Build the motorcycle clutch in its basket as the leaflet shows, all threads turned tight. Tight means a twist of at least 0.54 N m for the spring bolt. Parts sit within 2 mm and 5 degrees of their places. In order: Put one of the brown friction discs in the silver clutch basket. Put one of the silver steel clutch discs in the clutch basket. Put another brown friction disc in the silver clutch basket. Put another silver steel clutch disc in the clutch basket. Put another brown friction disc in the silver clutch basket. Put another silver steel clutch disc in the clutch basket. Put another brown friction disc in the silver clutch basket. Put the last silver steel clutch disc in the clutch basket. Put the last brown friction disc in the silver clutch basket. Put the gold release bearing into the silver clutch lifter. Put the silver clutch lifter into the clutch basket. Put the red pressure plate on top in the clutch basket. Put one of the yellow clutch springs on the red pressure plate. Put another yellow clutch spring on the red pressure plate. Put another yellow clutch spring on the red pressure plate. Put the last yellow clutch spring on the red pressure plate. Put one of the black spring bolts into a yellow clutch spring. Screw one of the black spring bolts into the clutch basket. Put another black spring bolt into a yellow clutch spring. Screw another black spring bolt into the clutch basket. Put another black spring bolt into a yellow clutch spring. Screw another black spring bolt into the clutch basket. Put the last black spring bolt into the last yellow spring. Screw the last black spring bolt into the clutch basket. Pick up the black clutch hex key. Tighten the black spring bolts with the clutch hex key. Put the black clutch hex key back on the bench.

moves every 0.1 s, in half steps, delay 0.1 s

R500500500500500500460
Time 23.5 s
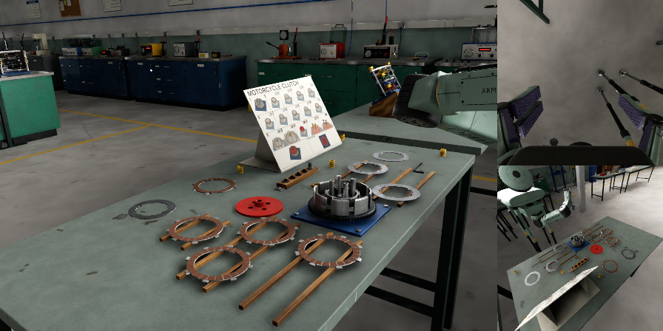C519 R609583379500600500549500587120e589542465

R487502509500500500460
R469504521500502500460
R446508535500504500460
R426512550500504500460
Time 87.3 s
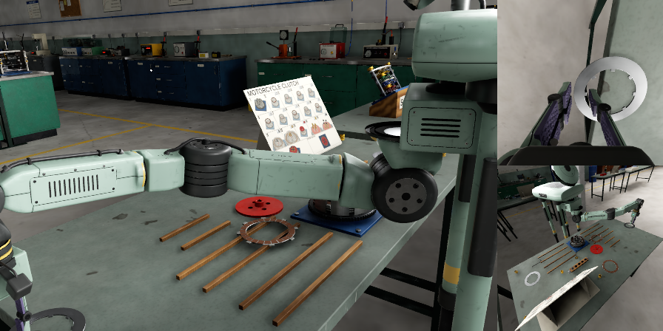C519 R405614381500600500555500584030e479562433

hold
R500500500500500500480
hold
hold
hold
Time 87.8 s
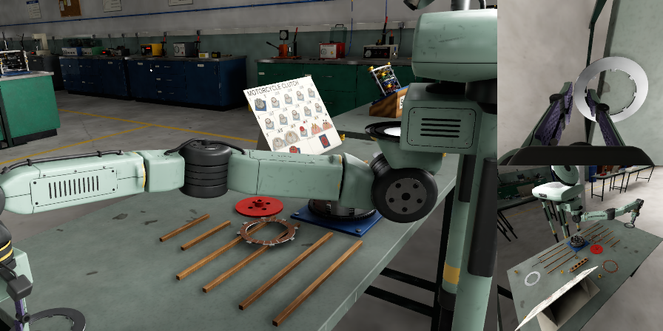C519 R405614381500600500555500584023e479563433

hold
hold
hold
hold
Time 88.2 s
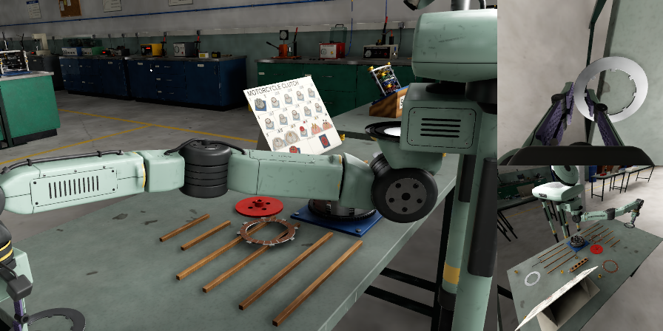C519 R405614381500600500555500584022e479563433

hold
hold
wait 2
R505480497
R514460489500498500500
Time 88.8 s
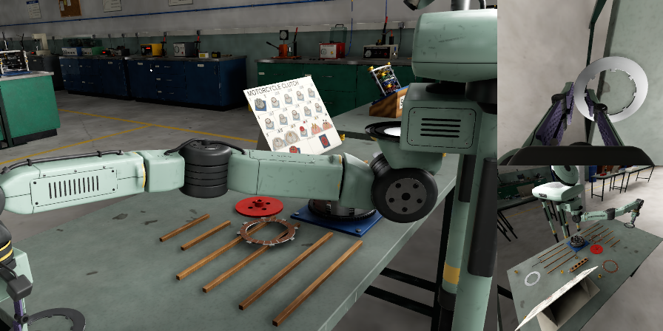C519 R406613381500600500555500584021e479562433

R542456467500492500500e504472509
R570468445500488500500e506476521
R588472433500486498500e506482517
R595470428500484498500e503482504
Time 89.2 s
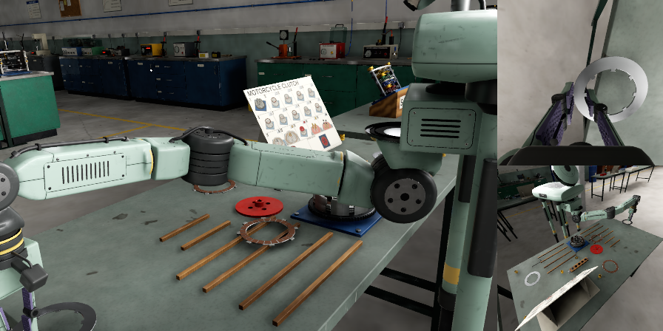C519 R417606372499600500549501587021e480558436

R593472428500484498500e503482493
R597472425500484498500e503480485
R597470425500484498500
R597470425500482498500
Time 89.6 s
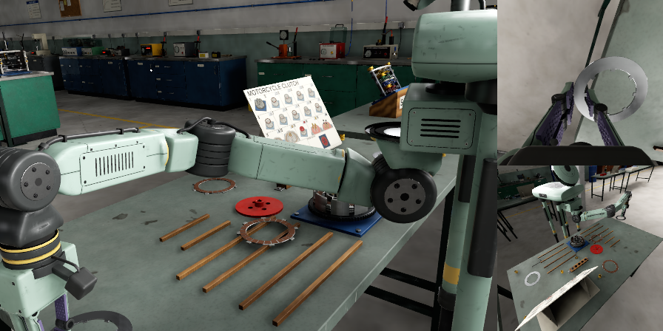C519 R437599357499600499539501592021e481554436

R595470428500484498500e502484461
R595470428502484498500e505482454
R597470425500484498500e506482448
R593472428500484500500e509480445
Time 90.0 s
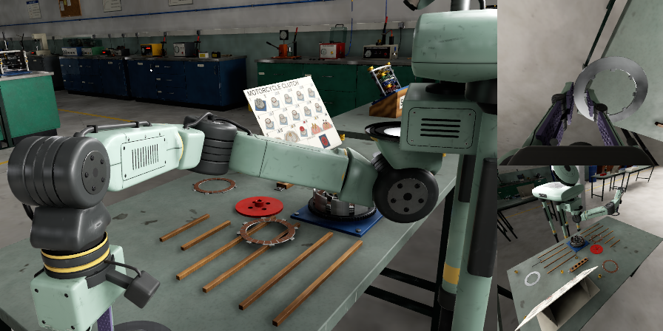C519 R459593341500600499527501596021e481550428

R588474433500484500500e511480445
R583474436500486498500e513484444
R563480450500490498500
R542486467500492500500
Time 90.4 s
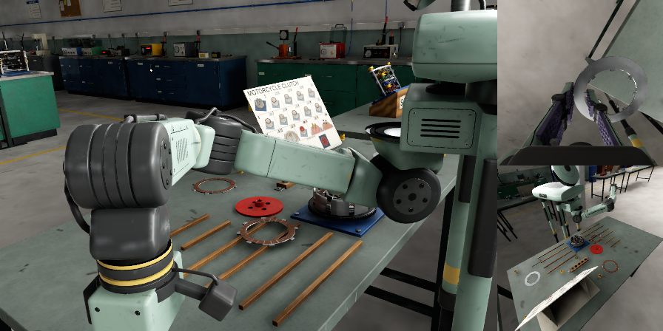C519 R479587325500600500515500599021e484546414

R521492483
hold
hold
hold
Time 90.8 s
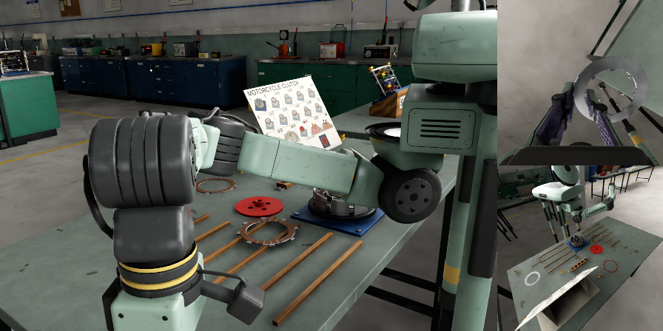C519 R481586323500600499514501599021e485545412

B499499500
B499496498
B499493495
B498490493
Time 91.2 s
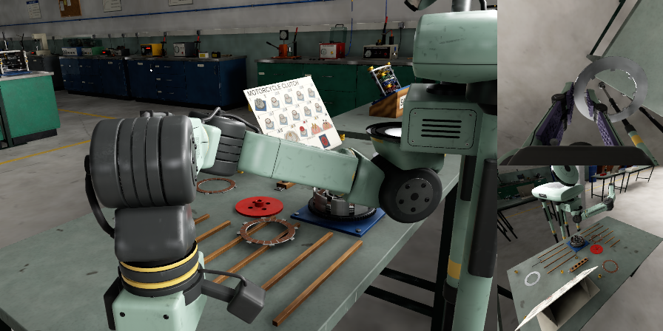C519 R482586325500600499514501599021e485545412

B497486491
B496482489
B496479486
B495476484
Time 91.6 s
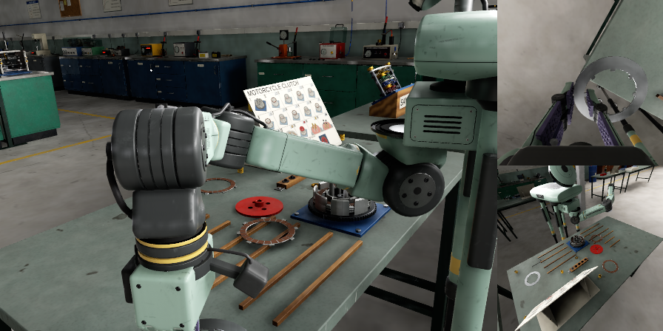C519 R483586336500600499518501598021e490545424

B494473483
B493470481
B493468479
B493465477
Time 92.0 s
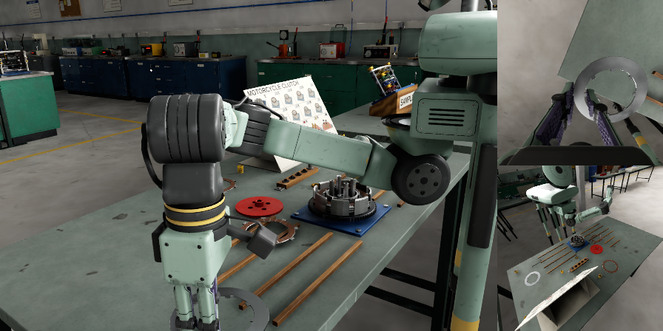C519 R486586352500600499522501597021e497545438

B492463476
B491462475
B491460474
B491459473
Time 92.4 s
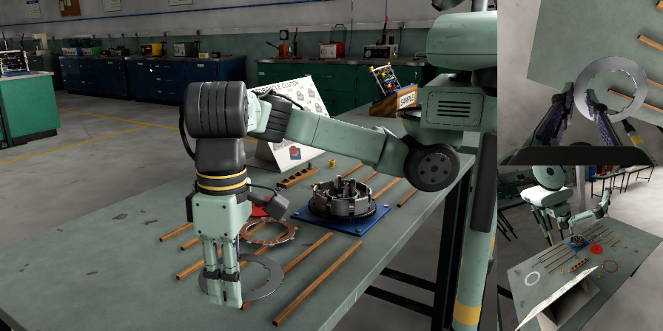C519 R492586376500600499530501595021e509545460

B491457472
B490457472
B490456472
B490455471
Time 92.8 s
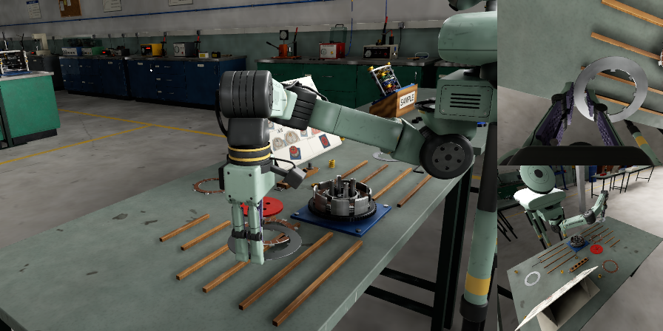C519 R503586406500600499539501592021e529545491

B490456472
R500500500 B490457472
B491458472
B491458472
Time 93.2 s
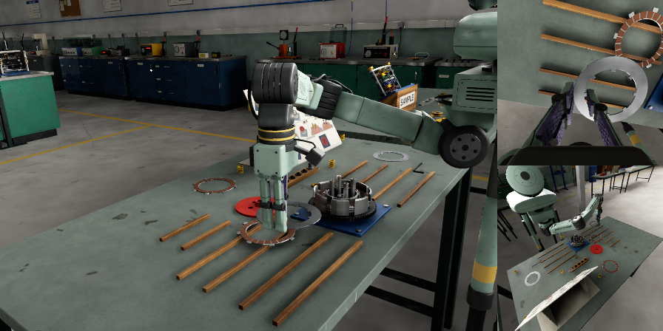C519 R515586433500600499547501588021e548545515

B491460474
B491462475
B491462476
B492465478
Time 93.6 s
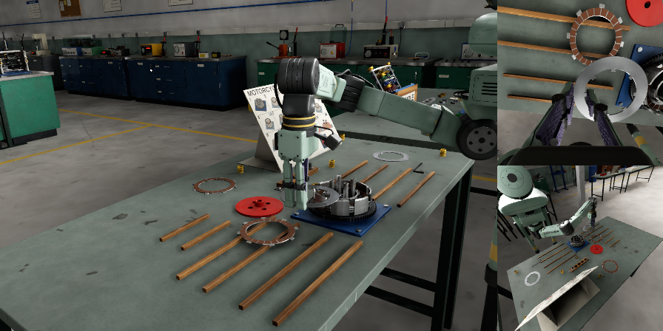C519 R526586453500600499553501585021e563545530

B493468479
B494470480
B494472482
B495475484
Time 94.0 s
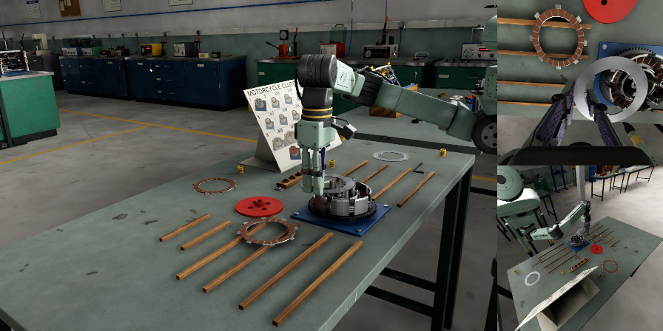C519 R539586472499600499558501581021e583545548

B496478486
B496482488
B497485490
B498488492
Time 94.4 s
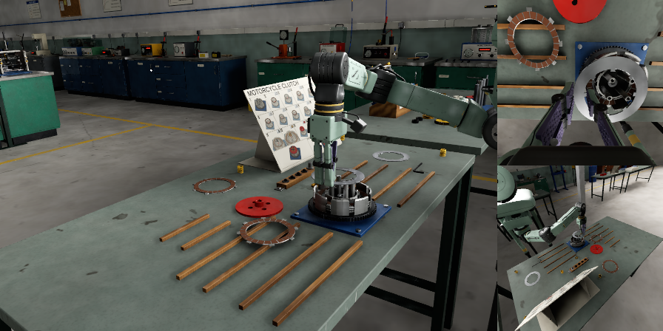C519 R545586481500600499561501579021e591545555

B498492495
B499496497
hold
hold
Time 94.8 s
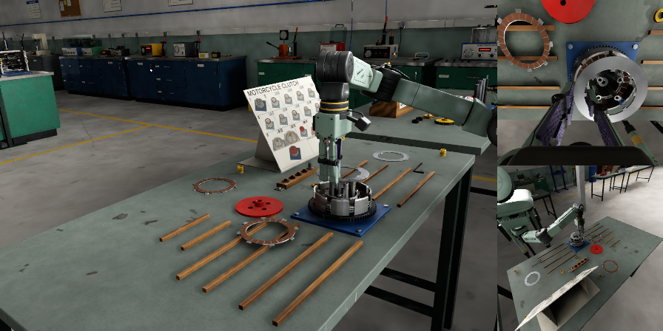C519 R548586485499600499562501578021e596545559

R503500504
R506498507
hold
R500500502
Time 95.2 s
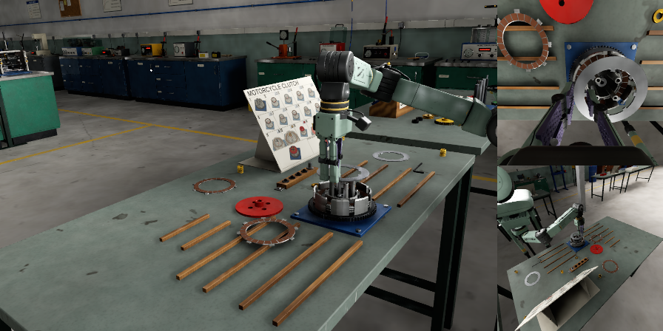C519 R549586486499600499562501578021e596545560

hold
hold
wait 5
R500516500
R500534502500502500500
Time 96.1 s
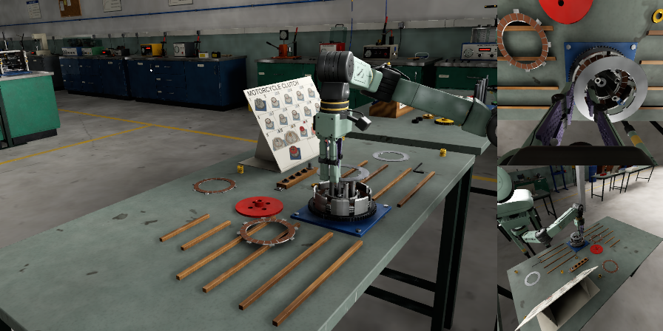C519 R549586486500600499562501578021e596545560

R500538502
R500532500
R500528500
R500524500
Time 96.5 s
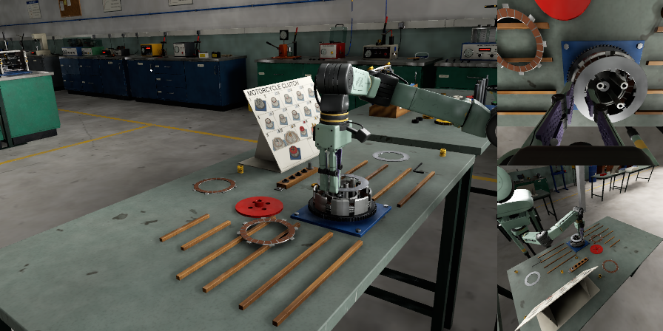C519 R549593486499600499563501578021e596549562

R500514500
hold
hold
hold
hold
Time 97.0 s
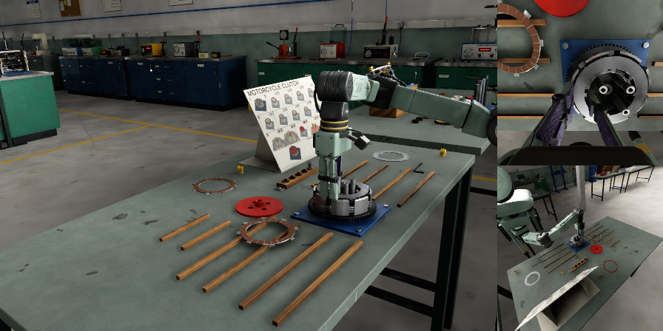C519 R549597486499600499563501578021e595551562

R500500500500500500510
R500500500500500500506
hold
hold
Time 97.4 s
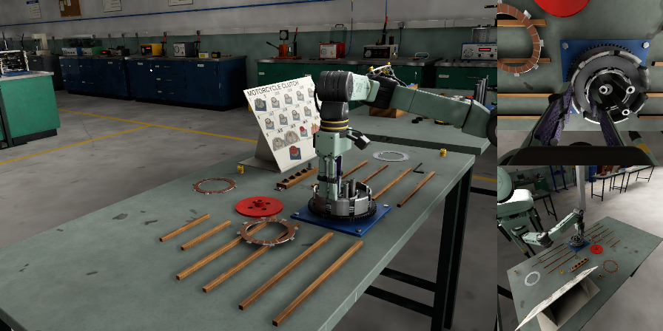C519 R549597486499600499563501578028e595551562

hold
hold
R500488500
R500468500e505478495
R500458500
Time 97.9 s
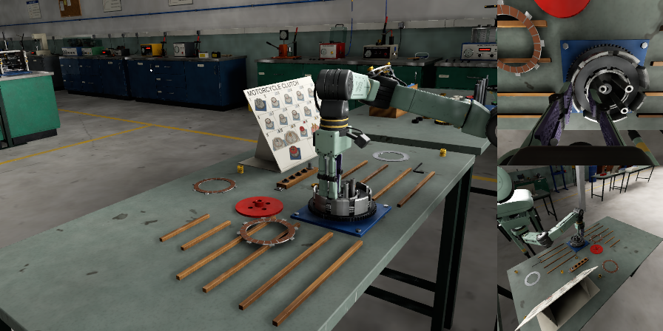C519 R548595486499600499563501578028e595551562

R500458500
R500468500
hold
hold
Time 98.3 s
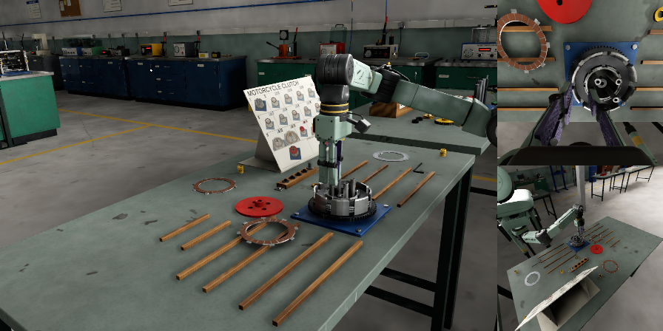C519 R549587486499600499563501578028e596546561

R500500500
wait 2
R492502500500478500505
R483506497500452500500
R477510497500434500500e488512482
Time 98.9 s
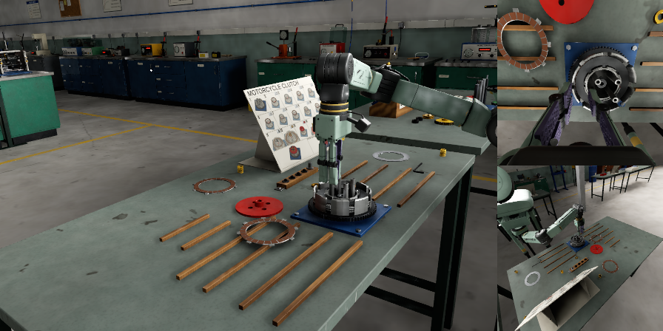C519 R548587486499600499558501581028e596547560

R475510497502426500500e490512482
R473510497502422500500e490514480
R473510497500418500500e490514482
R473510497500422500500e492514483
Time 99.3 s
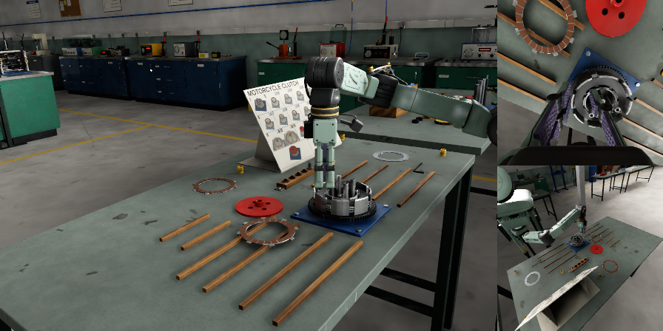C519 R542589485500600500507500600033e594550556

R473510497500420502500e492512483
R473510497500420502500e492512483
R473508497500422502500e492510481
R473510495500420500500e494510479
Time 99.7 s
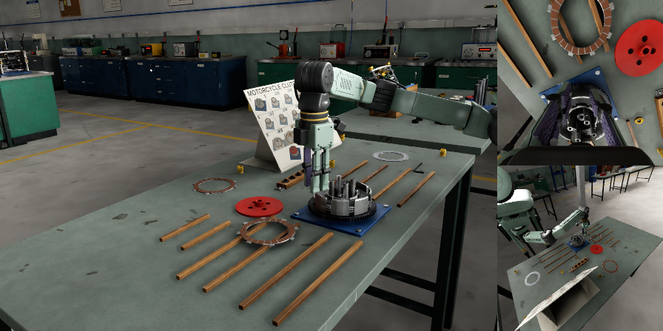C519 R536591485500600500449500586033e592553552

R473510497500420500500e494508479
R473510497500418502500e494508479
R473510497500420502500e496506480
R473510495500420502500e496504478
